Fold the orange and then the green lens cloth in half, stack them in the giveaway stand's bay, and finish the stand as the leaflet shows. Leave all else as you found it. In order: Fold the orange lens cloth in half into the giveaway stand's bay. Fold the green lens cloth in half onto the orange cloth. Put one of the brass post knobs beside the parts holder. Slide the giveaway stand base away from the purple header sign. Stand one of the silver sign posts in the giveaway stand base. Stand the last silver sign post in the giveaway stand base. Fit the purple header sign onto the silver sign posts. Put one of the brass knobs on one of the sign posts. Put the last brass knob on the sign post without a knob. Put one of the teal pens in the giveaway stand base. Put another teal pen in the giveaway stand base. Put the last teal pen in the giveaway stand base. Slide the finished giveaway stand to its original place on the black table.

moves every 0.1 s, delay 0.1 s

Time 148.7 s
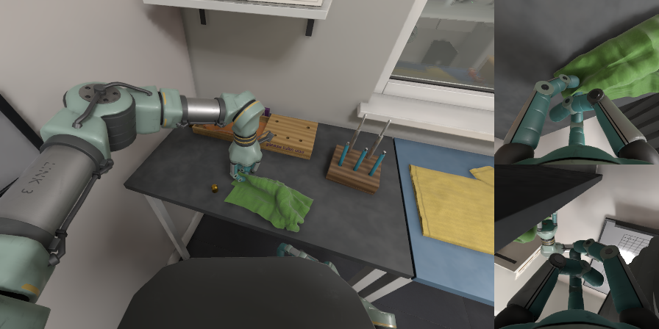C547 R524633303423483561449458424011t500528601i506500644m494501644e614621218 L500632360500600500592500462014t500471602i506499645m491495647e443553325 E499547

Rt500500502
Lt500500499
hold
R500499499
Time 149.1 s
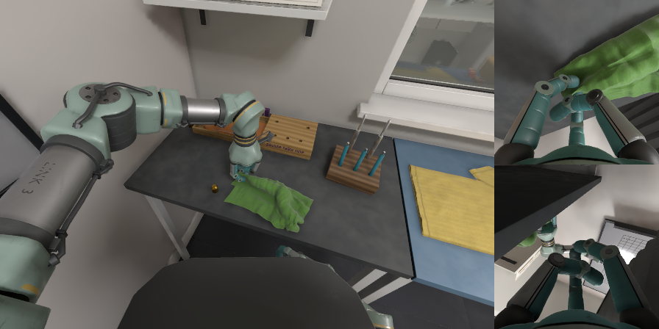C547 R524635303423483561450459424011t500528602i506500644m494501644e613621218 L500632360500600500592500462014t500471602i506499645m491495647e443553325 E499547

R500498499t500500499
R500493499t500500498
R500485499 Lt500500501
R502473499
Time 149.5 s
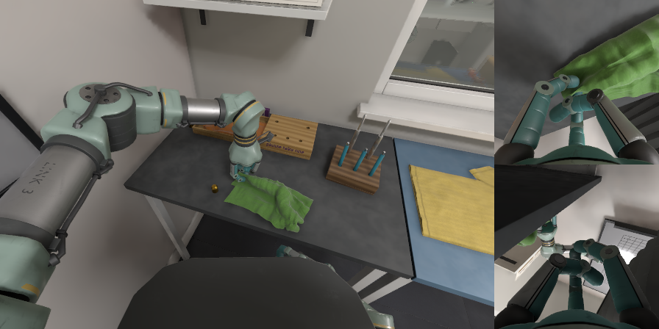C547 R524634303423483561449459424011t500528601i506500644m494501644e613621217 L500632360500600500592500461014t500471601i506499645m491495647e443553325 E499547

R505462501498498500500
R512456508495494499500t500500501
R519454516491488498500t500500502
R524460524487484497500 Lt500500499
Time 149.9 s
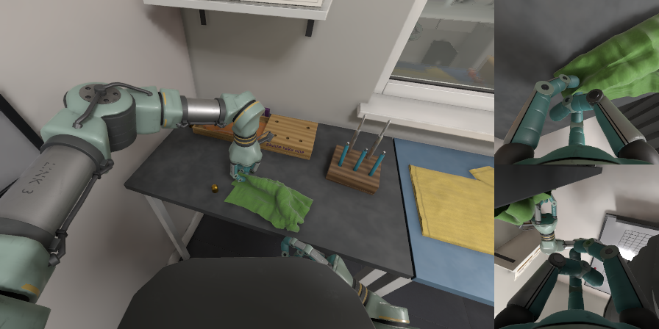C547 R526623304420485559452456424011t500528601i506500644m494501644e619617219 L500632360500600500592500462014t500472602i506499645m491495647e443553325 E499547

R527467528485481496500e554431572
R528472531484480496500e543428570
R529474530484480496500t500500499e531431561 L499498499
R529475530484480495500t500500498e520442550
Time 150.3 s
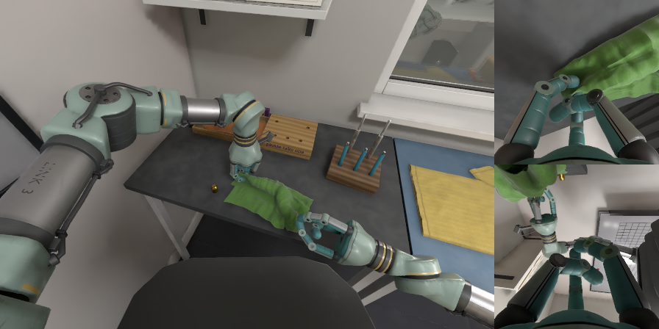C547 R534612313409496542467445423011t500528603i506500644m494501644e636596241 L500632360500600500592500461014t500471601i506499645m491495647e442553325 E499547

R528476528483481494500e511455541 L499497499500499499500t500500501
R523479526482480489500e504468537 L499494498498497498500
R517482522480480482500e498477538 L500490498496493497500
R508487516480481473500t500500501e494479542 L500484498493489496500
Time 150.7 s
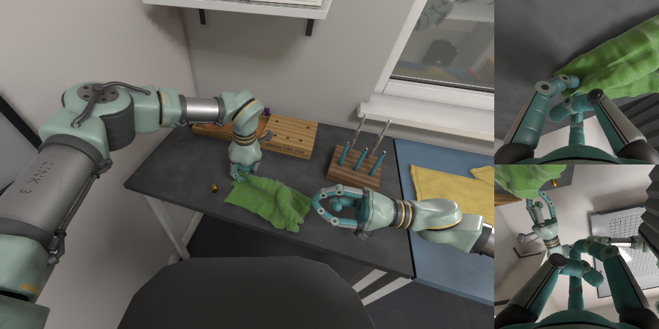C547 R542605321403510521478433429011t500528601i506500644m494501644e640579254 L500631360501600499593498462014t500471602i506499645m491495647e441552325 E499547

R499494509481484466500t500500502 L501480497490485495500
R492498505483486461500 L501476497489483494500t500500499
R488500502485487459500 L501475496488482493500
R486500500490490458500 L502472495487481494500
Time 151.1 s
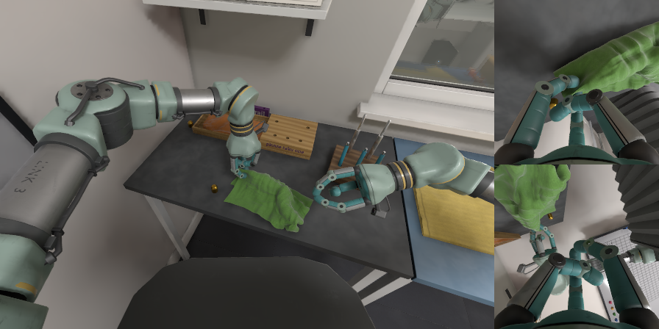C547 R542605324411546495467429438011t500528603i506500644m494501644e639573269 L501626359508599489597490480014t500471602i506499645m491495647e441552324 E499547

R485500498496494458500t500500499 L504471493486479495500
R484501495505500458500t500500498 L507467490485477496500
R482502493513504458500 L508464487483476497500t500500501
R481502491519506460500 L509462485483476497500
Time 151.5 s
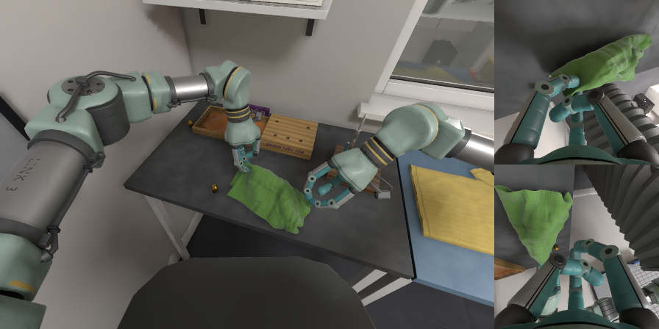C547 R539607322442580488441448438011t500528601i506500644m494501644e631565287 L503616357518596476598483506014t500471601i506499645m491495647e440550324 E499547

R480501491521506463500 L509463485483477498500
R483500493519506470500t500500501 L508469488486480498500
R487499495515505477500t500500502 L506476491489485499500
R493499497509503486500 L503485494493491499500t500500499
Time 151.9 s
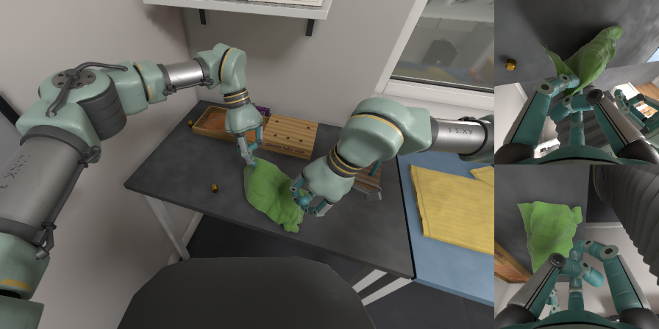C547 R534608320478597510425489435011t500528601i506500644m494501644e618555303 L506605353528590466593484533014t500471602i506499645m491495647e439547324 E499547

hold
hold
Rt500500499
R499499499t500500498
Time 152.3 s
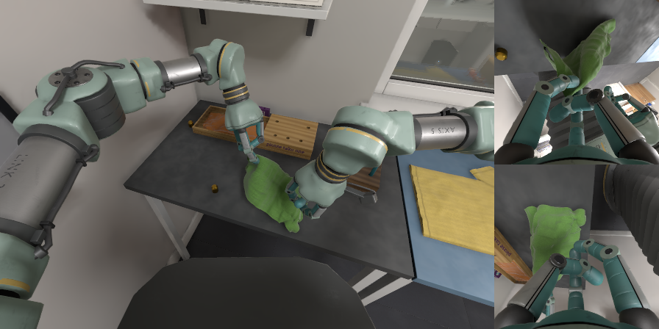C547 R533608320487598516423500436011t500528603i506500644m494501644e611551309 L507602352530588463591485539014t500471601i506499645m491495647e439546324 E499547

L499499498t500500501
hold
hold
R498499499t500500501
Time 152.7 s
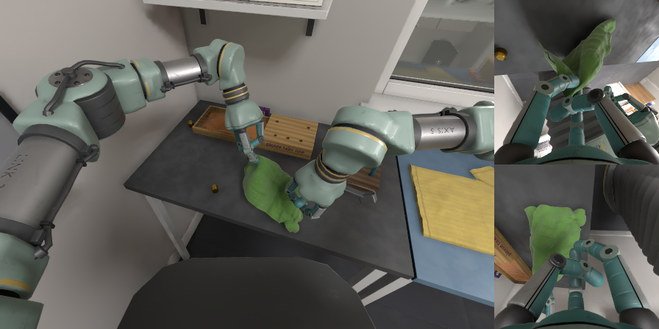C547 R533608320487598516423500436011t500528601i506500644m494501644e611551309 L507602351530588463591485539014t500471602i506499645m491495647e439546324 E499547

Rt500500502
Lt500500499
R499499498
hold
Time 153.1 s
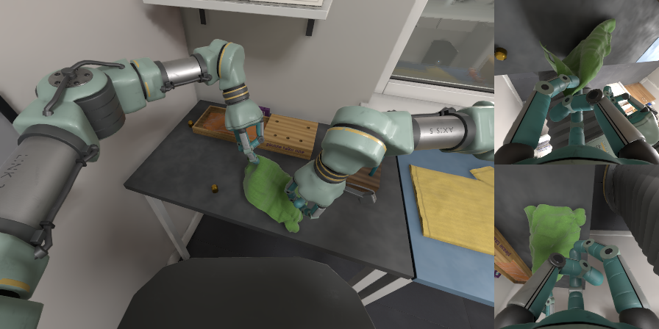C547 R533608320486598516423500436011t500528603i506500644m494501644e610551309 L507602351530588463591485539014t500471602i506499645m491495647e439546324 E499547

Rt500500499
Rt500500498
Rt500498503i503504503m498504503 Lt500500501
Rt500489520i508508501m491508501
Rt500481530i508507500
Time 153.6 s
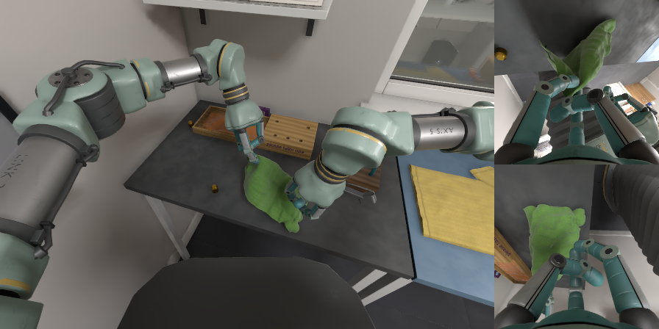C547 R533608320486598516423500436011t500528602i506501644m493502644e610551309 L507602351530588463591485539014t500471601i506499645m491495647e439546324 E499547

Rt500483522i509506500m491506500
Rt500483514i512507502m488507502
Rt500481511i513508502m487508502 Lt500500499
Rt500480510i513508501m486508501 Lt500501498
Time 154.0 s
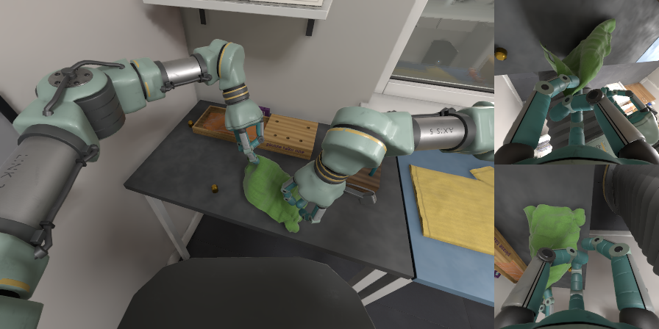C547 R533609320486598516423500436015t500508630i516509645m483510645e610551309 L507602351530588463591485539014t500471602i506499645m491495647e439546324 E499547

Rt500481508i513508501m486508501
Rt500486502i514508500m487508500
Rt500487501i511506500 Lt500500501
Rt500483502
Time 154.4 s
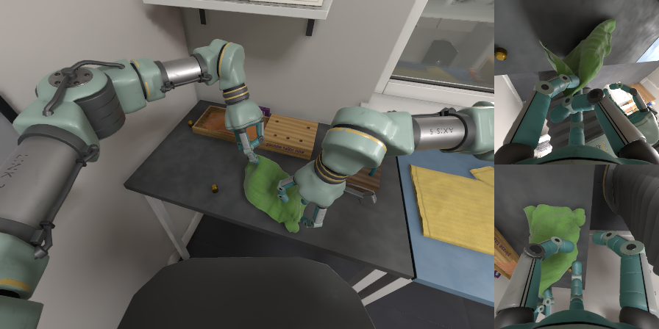C547 R533608320486598516423500436044t500486641i532519647m467519647e610551309 L507602351530588463591485539013t500472600i506499645m491495647e439546324 E499547

Rt500469507 Lt500499502
Rt500469505
Rm499500500
hold
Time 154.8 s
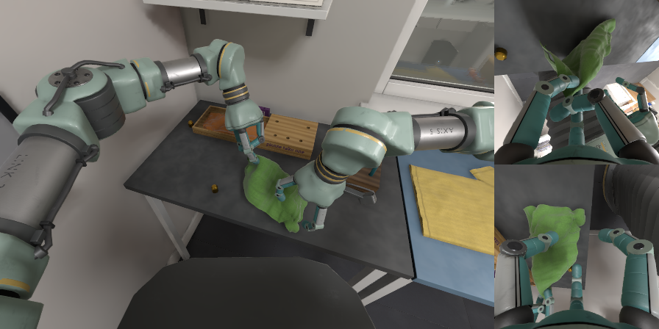C547 R533608320486598516423500436073t500456647i539522647m462523647e610551309 L507602351530588463591485539014t500472602i506499645m491495647e439546324 E499547

R499499499501498499500 Lt500500499
R499499500501492498500 Lt500501498
R500499500502482497500 L499498499
R500499501504467494500 L498497500
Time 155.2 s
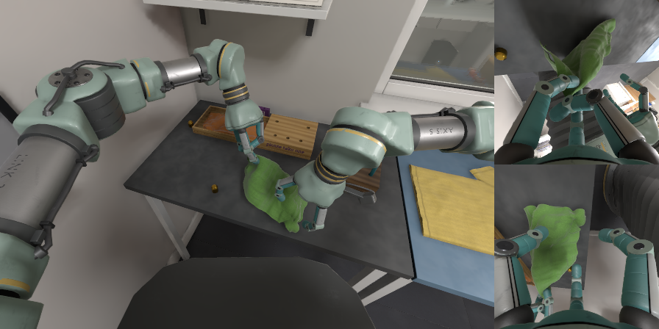C547 R533609320487598516425501434079t500446646i539522647m461522647e610550310 L507602351530588463591485539014t500471602i506499645m491495647e439546324 E499547

R501499501505454492500
R501499502506445491500 L498496500t500500501
R501498502506440490500e500478499 L497496500t500499502
R501498502507437490500 L497496501
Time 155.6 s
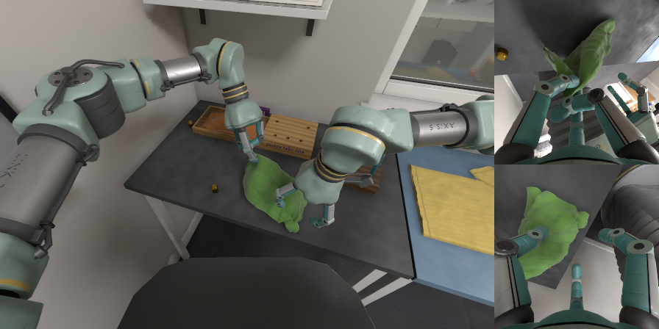C547 R533609320487598515461509408079t500446646i539522647m461522647e610547309 L507602352530588463591485539013t500472601i506499645m491495647e439546324 E499547

R501498502507436490500 L497497501
R501499502507436490500 L497497501
R501499502506436490500 L498496501t500500499
R501498502506436490500 L498496501t500501498
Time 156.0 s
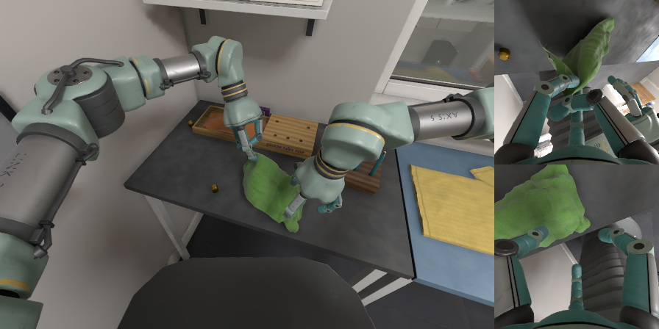C547 R534609321488598514531517407080t500446646i539522647m461522647e610540309 L506601353530588463591485539014t500471603i506499645m491495647e439545324 E499547

R501498502506435490500 L498496500
R502498502506435491500e494482499 L498496500
R502499502506435491500 L497496500
R502499502506436491500 L497496501t500500501
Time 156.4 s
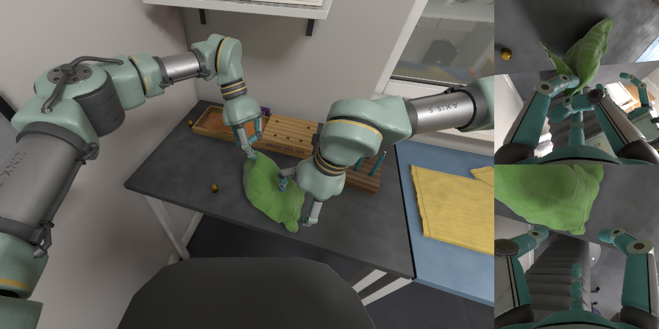C547 R534608322489599512587515453080t500446646i539522647m461522647e608534309 L506600353530588463591485539013t500472601i506499645m491495647e439545324 E499547

R501499502505436491500 Lt500499502
R501498502505438492500 L498497501
R501498502504443493500 L498497500
R501498501503455494500e496487499 L498497500
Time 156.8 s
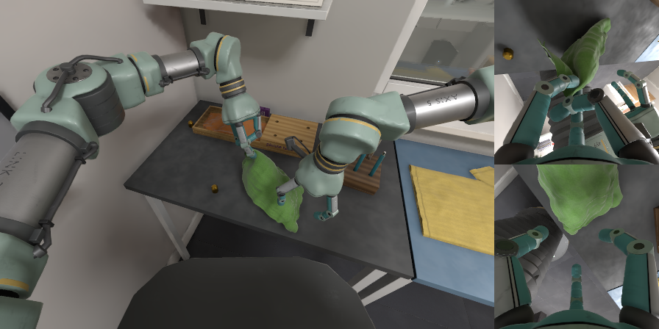C547 R535609323491599511597507523080t500446646i539522647m461522647e607529308 L505600354530588463591485539014t500472602i506499645m491495647e439544324 E499547

R500499501503468496500 L498497499t500500499
R500499500502482497500 Lt500501498
R499499500501491499500
hold
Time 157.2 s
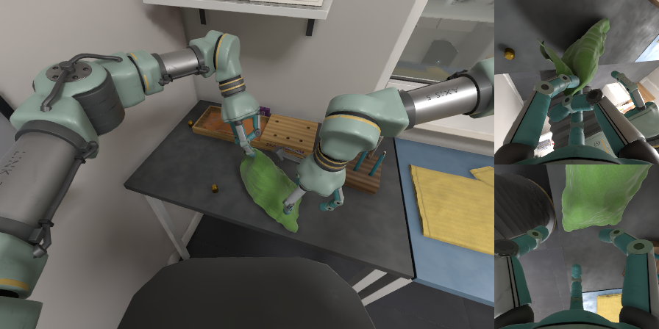C547 R536609324491599511579500562080t500446646i539522647m461522647e606525308 L505599354530588463591485539014t500471602i506499645m491495647e439544324 E499547

hold
Lt500500501
Lt500499502
R497500500501500501500
R493501503504500503500
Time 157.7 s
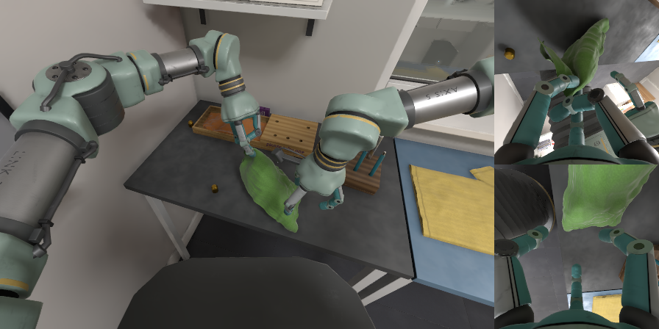C547 R536609324491599511577500564080t500446646i539522647m461522647e605525308 L505599354530588463591485539014t500472602i506499645m491495647e439544324 E499547

R487505509508500506500
R481509516511500509500 Lt500500499
R477513520513500510500 Lt500501498
R476515521514500511500
